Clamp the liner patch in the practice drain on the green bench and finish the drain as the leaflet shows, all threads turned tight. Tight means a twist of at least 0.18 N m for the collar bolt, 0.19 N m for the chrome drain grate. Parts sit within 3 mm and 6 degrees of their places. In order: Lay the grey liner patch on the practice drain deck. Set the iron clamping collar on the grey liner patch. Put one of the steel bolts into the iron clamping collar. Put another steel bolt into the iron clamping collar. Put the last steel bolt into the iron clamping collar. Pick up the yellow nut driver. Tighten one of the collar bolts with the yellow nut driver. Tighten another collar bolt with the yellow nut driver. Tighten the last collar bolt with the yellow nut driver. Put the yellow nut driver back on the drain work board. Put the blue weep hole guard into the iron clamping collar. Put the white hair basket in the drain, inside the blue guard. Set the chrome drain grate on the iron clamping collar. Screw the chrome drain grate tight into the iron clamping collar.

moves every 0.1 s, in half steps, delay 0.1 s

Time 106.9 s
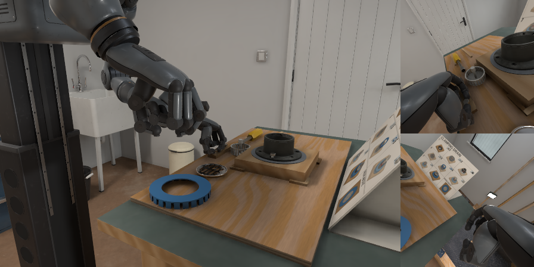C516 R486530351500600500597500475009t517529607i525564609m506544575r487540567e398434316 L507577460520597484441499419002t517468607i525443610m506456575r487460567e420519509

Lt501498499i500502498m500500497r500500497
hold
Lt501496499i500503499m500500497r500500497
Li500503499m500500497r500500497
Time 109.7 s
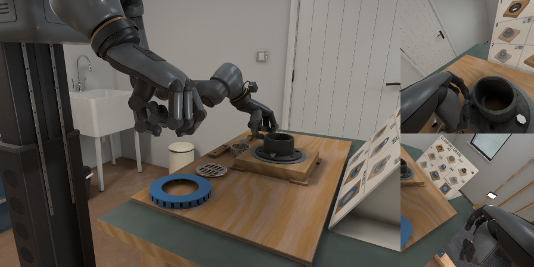C516 R486530351500600500597500475009t517529607i525564609m506544575r487540567e398434316 L545564456515597480421499438001t516468607i525444609m506456568r487459561e447521505

hold
L502504496
L503506490
L503508490
L503508494
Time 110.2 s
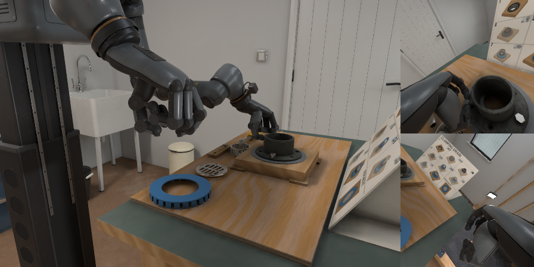C516 R486530351500600500597500475009t517529607i525564609m506544575r487540567e398434316 L546565455515597480421499438001t516468607i525444609m506456568r487459561e448521504

L500506496
hold
L500500500
hold
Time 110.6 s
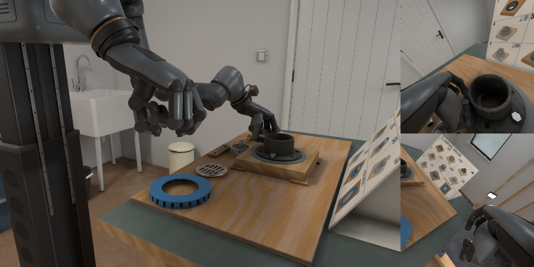C516 R486530351500600500597500475009t517529607i525564609m506544575r487540567e398434316 L546566455515597480421499438001t516468607i525444609m506456568r487459561e448521503

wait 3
L500502502
L502502502
L502502502
L502502502
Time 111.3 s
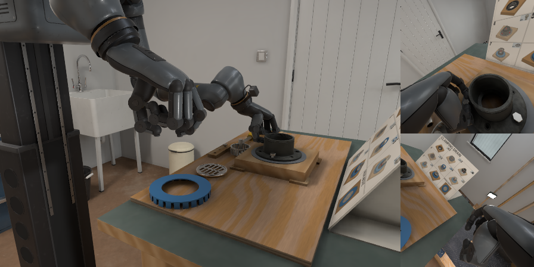C516 R486530351500600500597500475009t517529607i525564609m506544575r487540567e398434316 L546567455515597480421499438001t516468607i525444609m506456568r487459561e448521503

L502504502
L500504500
L500504500
hold
